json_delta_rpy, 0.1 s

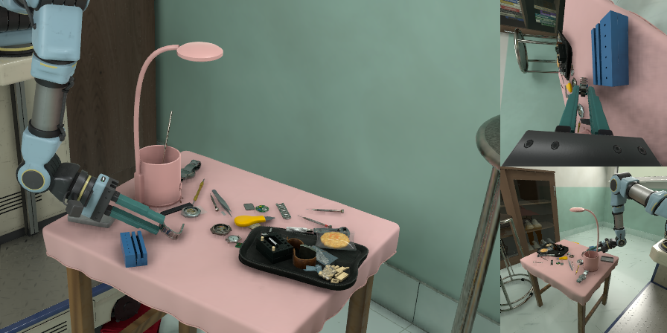R 158 -635 30, 62 -66 -42, -28 31 -91, 16. Camera -632 -1684 825, 63 63 -45, 72 -69 4

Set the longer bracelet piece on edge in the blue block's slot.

{"arm": {"position": {"x": 0.4, "y": -0.3, "z": 0.3}, "grip": 0.00}}
